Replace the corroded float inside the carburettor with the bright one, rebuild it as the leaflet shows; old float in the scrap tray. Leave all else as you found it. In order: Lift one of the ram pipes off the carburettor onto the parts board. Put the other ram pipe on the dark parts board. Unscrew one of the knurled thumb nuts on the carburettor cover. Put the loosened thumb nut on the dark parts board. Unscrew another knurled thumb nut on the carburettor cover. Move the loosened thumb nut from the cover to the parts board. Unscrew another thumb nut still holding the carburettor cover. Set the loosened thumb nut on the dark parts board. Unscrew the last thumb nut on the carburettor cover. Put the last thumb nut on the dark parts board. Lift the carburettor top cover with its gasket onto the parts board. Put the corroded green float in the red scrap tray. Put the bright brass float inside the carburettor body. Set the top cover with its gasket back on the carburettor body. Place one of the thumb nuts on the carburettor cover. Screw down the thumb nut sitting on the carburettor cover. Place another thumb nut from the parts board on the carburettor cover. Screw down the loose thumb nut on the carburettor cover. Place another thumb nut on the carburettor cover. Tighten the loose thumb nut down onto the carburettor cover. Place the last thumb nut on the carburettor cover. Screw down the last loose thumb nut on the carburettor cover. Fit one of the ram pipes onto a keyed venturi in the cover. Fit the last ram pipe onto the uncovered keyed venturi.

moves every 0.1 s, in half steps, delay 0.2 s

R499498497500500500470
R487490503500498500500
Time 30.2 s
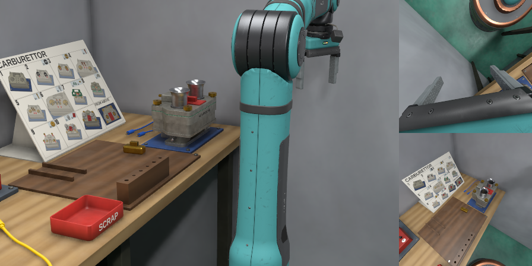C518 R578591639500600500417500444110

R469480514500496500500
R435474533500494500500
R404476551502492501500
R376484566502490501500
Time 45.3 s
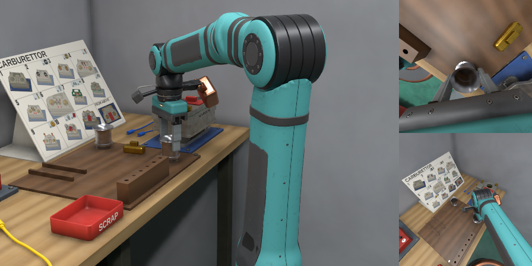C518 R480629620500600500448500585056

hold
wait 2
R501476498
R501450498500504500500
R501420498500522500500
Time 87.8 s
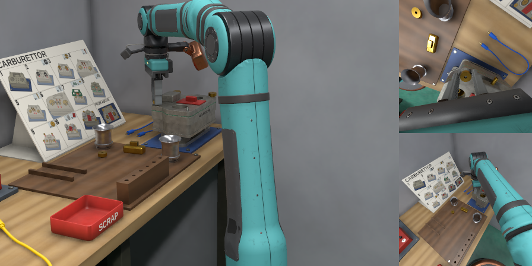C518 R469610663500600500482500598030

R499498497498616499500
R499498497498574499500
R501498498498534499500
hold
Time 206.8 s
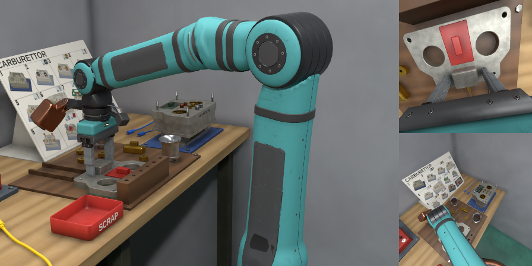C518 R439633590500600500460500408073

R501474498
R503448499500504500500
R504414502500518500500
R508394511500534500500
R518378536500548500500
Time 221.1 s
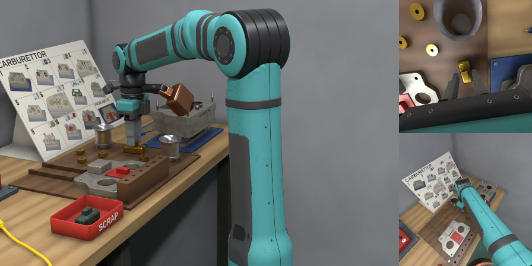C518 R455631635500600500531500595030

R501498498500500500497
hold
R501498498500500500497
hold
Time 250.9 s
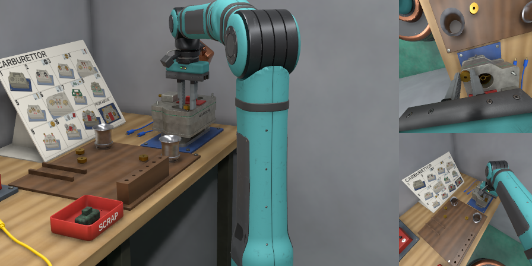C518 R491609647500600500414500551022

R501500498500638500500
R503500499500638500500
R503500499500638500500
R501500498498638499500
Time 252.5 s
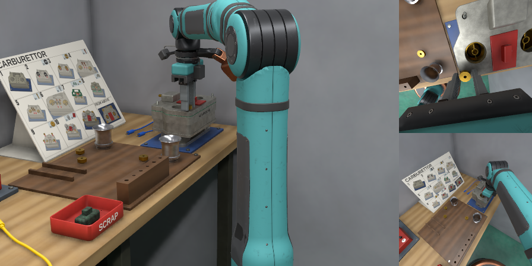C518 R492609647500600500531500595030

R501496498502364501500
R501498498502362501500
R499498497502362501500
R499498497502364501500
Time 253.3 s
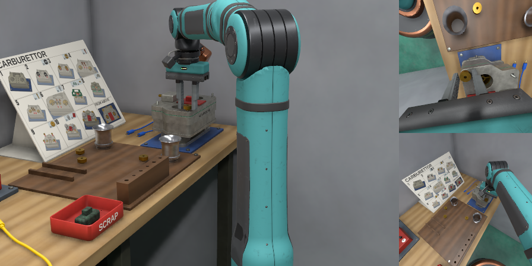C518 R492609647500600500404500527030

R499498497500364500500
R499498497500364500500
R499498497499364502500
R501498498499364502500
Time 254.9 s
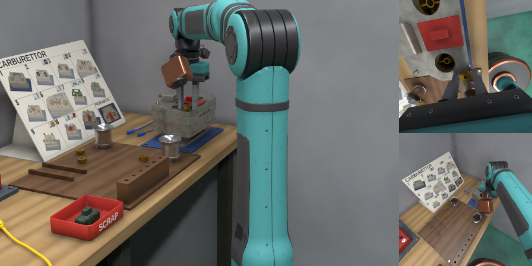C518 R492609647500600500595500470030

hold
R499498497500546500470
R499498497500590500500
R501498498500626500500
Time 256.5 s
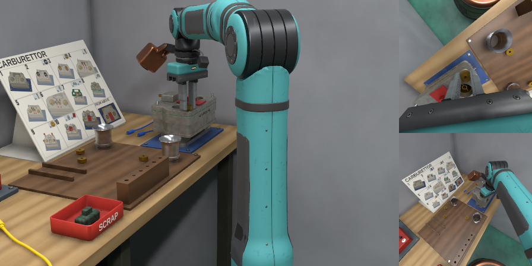C518 R492609647500600499421499438022

R501498498501638498500
R501498498501636498500
R501498498501636498500
R501498498500636500500
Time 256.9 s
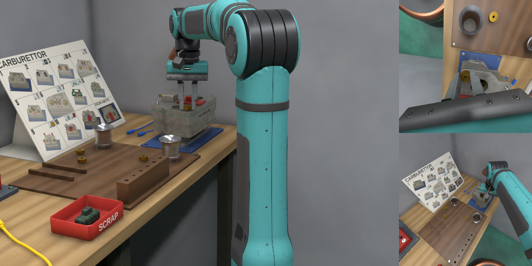C518 R492609647500600500401500514022

R501498498500636500500
R501498498500636500500
R501498498500636500500
R501498498500638500500
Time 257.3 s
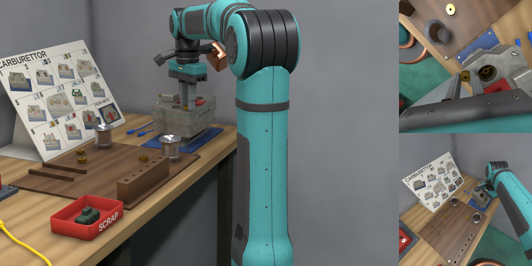C518 R491609647500600500442500581022

R501498498500636500500
R501498498500636500500
R501498498500636500500
R501498498500636500500
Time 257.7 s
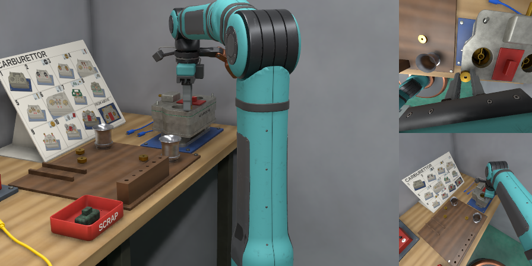C518 R491609647500600500518500598022

R501498498500606500500
R501498498500560500510
R501498498500490500508
R501498498500428500500
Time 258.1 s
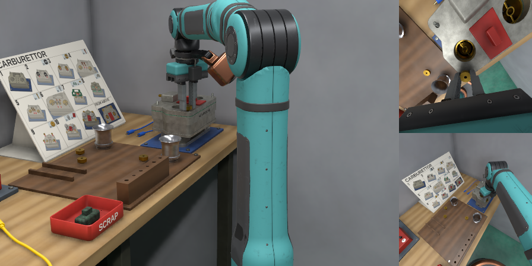C518 R491610647500600500582500558022

R501498498500386500500
R499498497500368500500
R500498496500364500500
R500498496500364500500
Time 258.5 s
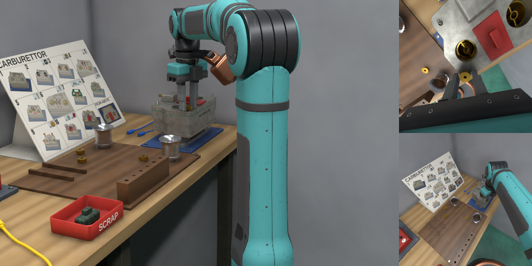C518 R492610647500600500565500576030

R502498496500364500500
R501498498500364500500
R501498498502362501500
R499498497502362501500
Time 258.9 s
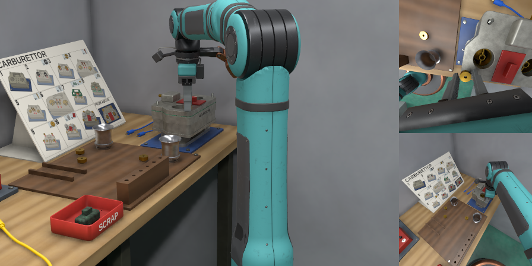C518 R492610647500600499491501600030

R499496497502364501500
R499496497502364501500
R501496498502364501500
R501498498502364501500
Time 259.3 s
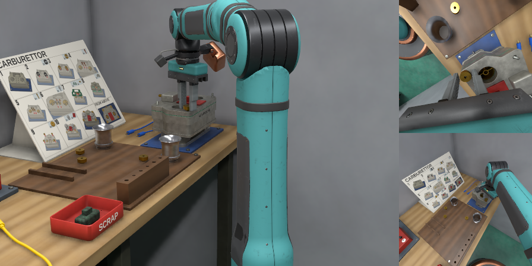C518 R492610647500600499422500562030

R501498498500364500500
R499498497500364500500
R499498497500364500500
R501498498500364500500
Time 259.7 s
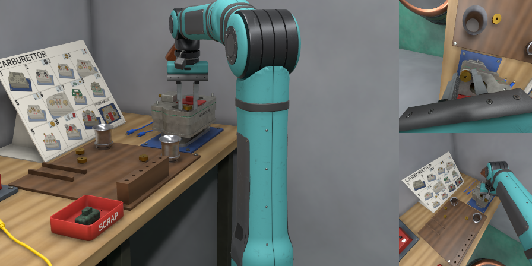C518 R492610647500600500401500487030

R501498498500364500500
R501498498500362500500
R501498498499362502500
R501496498499364502500
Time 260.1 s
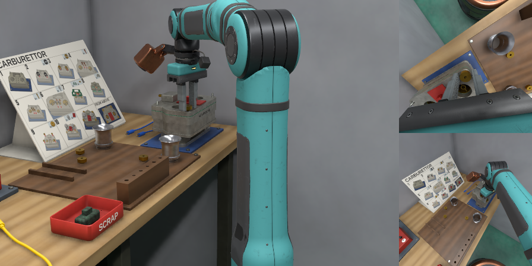C518 R492610647501600500440501420030

R501496498500364500500
R499498497500364500500
R499498497498364499500
R499498497498364499500
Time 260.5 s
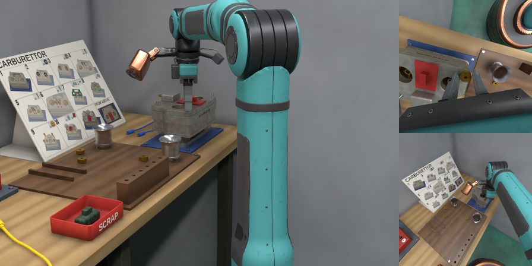C518 R492610647500600500517500401030

R501498498498364499500
R501498498500384500500
R501498498500426500500
hold
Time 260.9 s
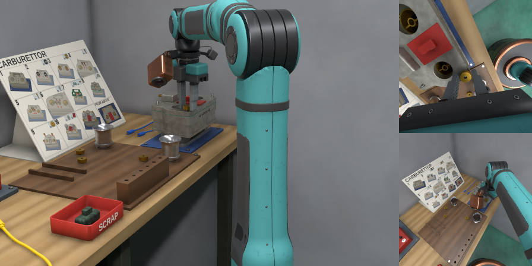C518 R492610647500600500583500444030

hold
hold
hold
R499496497500544500470
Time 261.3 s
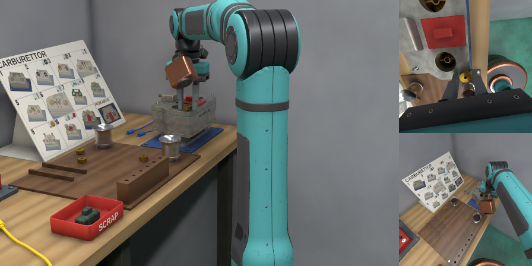C518 R492610647500600500596500474030

R499496497500588500500
R499498497500626500500
R501498498500636500500
R501498498500638500500
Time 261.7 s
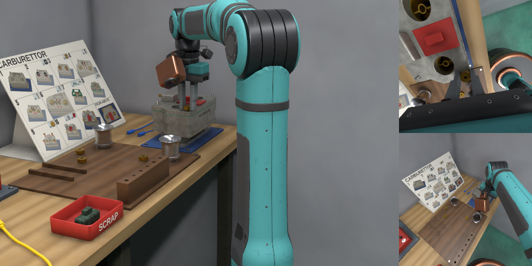C518 R492610647500600500585500447022

R501498498500636500500
R499498497500636500500
R499498497500636500500
R499498497500636500500
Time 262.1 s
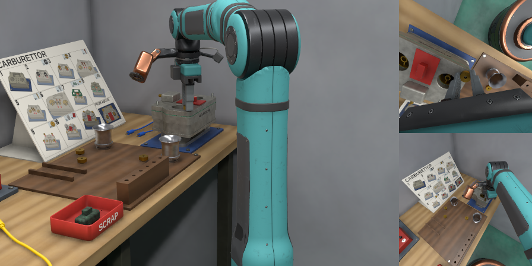C518 R492610647500600500520500402022

R501498498500636500500
R501498498500636500500
R501498498500636500500
R501498498500638500500
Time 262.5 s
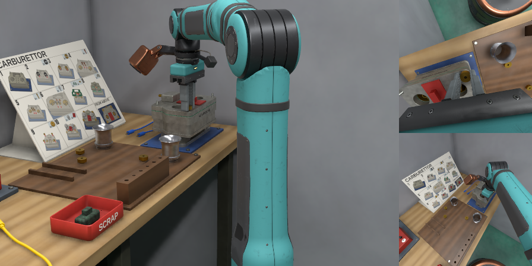C518 R492610647500600500443500418022

R501498498500638500500
R501498498500638500500
R501498498500636500500
R501498498500636500500
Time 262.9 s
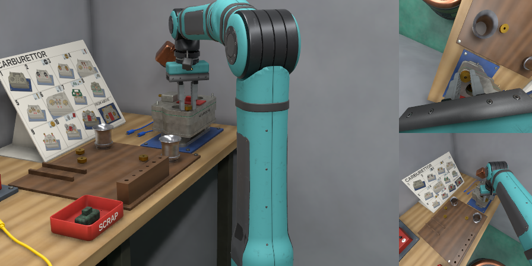C518 R492610647500600500401500484022

R501498498500636500500
R501498498500636500500
R501498498500636500500
R501498498502636501500
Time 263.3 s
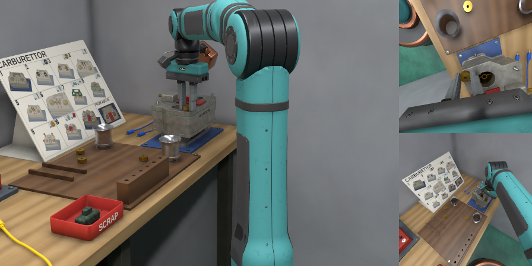C518 R491610647500600500420500560022

R501498498502636501500
R501498498502636501500
R501498498500636500500
R501498498500638500500
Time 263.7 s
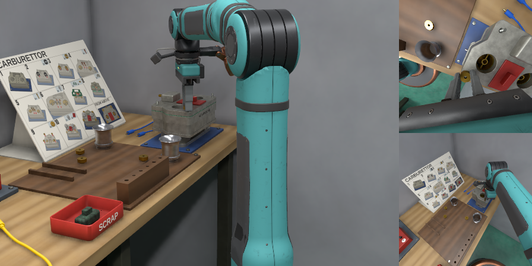C518 R491610647500600500488500599022

R501498498500638500500
R501498498500636500500
R501498498500604500500
R502498496500560500510
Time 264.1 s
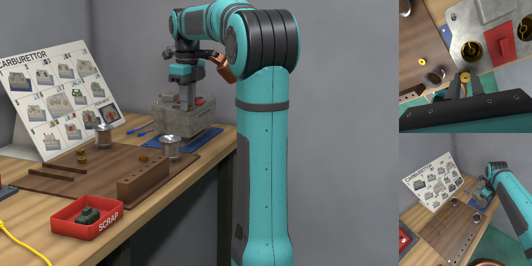C518 R491610647500600500564500577022

R502498496500490500508
R501498498500428500500
R501496498500386500500
R499496497500368500500
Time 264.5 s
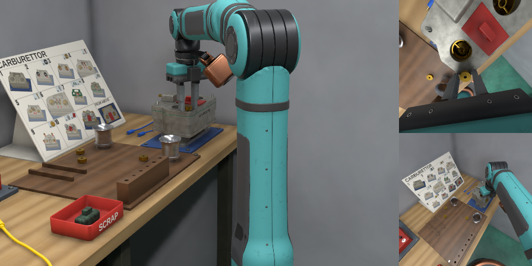C518 R492610647500600500583500556030

R499496497500364500500
R499498497502362501500
R501498498503364499500
R501498498503364499500
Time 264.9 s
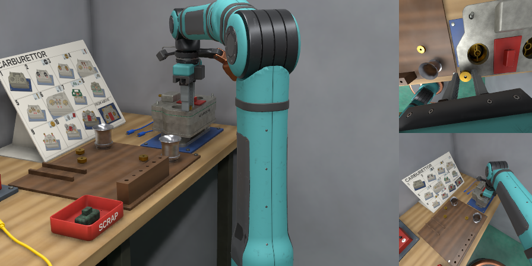C518 R492610647500600499521501598030

R501498498503364499500
R499498497500364500500
R499498497500364500500
R499496497500364500500
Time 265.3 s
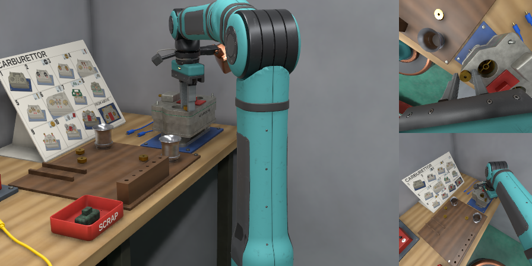C518 R492610647500600500444500583030

R501498498500362500500
R501498498500362500500
R501498498499364502500
R501498498501364503500
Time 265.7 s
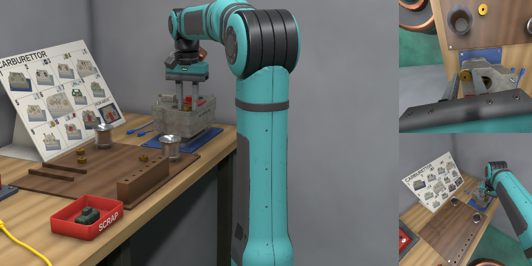C518 R492610647501600500401501517030

R502496496501364503500
R500498496502364501500
R499496497500364500500
R498498499500364500500
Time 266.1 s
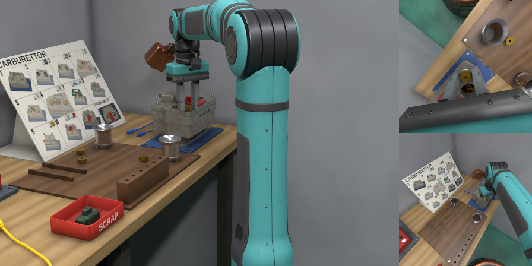C518 R492610647500600500419500441030

R500498500498364499500
R501498498500364500500
R501498498500364500500
R501498498500364500500
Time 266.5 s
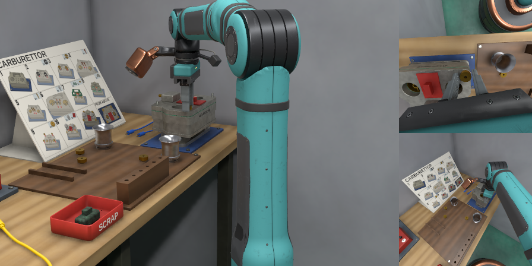C518 R492610647500600500487500401030

R501498498498364499500
R499498497498362499500
R499496497498362499500
R499496497500384500500
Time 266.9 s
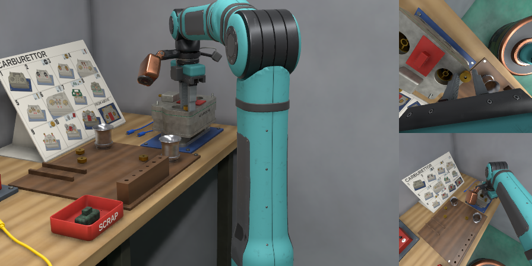C518 R492610647500600500562500422030

R501496498500426500500
R501498498
hold
hold
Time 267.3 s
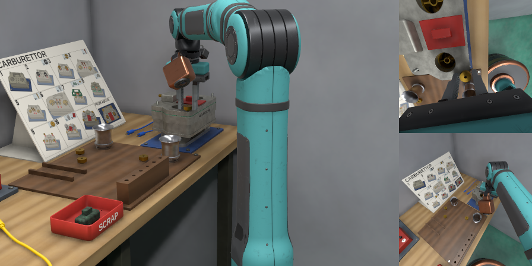C518 R492610647500600500596500472030

hold
R499498497500546500470
R499498497500590500500
R499498497500626500500
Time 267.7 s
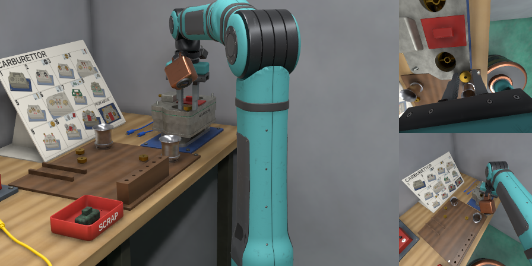C518 R492610647500600500596500473030

R501498498500634500500
R501498498500636500500
R501498498500636500500
R499498497500638500500
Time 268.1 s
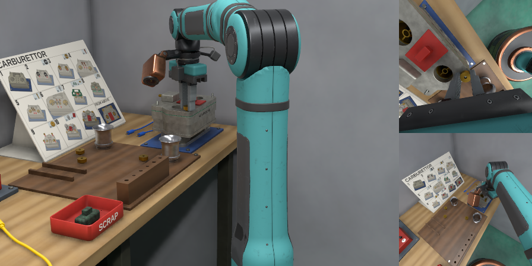C518 R492610647500600500557500418022

R499498497500636500500
R499498497500636500500
R499498497500636500500
R501498498500638500500
